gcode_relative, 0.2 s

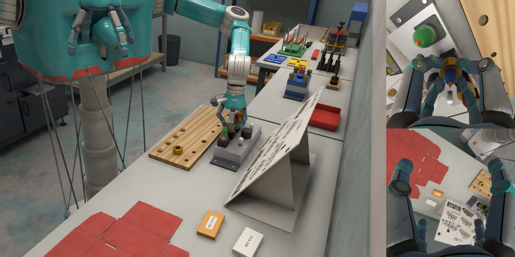R 417 -199 1242, 0 0 -100, 0 100 0, 126, tips 0 -73 123, 72 0 123, 0 72 123, -72 0 123. L 475 245 900, 0 0 -100, -85 -53 0, 28, tips 0 21 123, 21 0 123, 0 -20 123, -20 0 122. Base. Camera 1009 -571 1434, -57 65 -50, 73 68 6

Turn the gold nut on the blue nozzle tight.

T2 G91 G1 X0.0 Y0.0 Z0.0 A0.0 B0.1 C-9.0 S12.3
T2 M100 (thumb) 0.0 -1.0 -0.5
